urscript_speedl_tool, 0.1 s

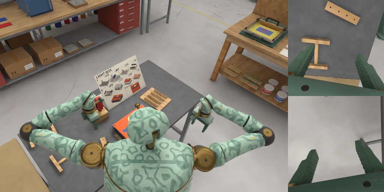R 375 995 698, -1 100 -1, -70 0 72, 66. L -247 992 694, -1 100 0, 61 0 -79, 73. Base. Camera 1305, 4 73 68, 100 -5 0

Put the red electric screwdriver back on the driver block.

halt
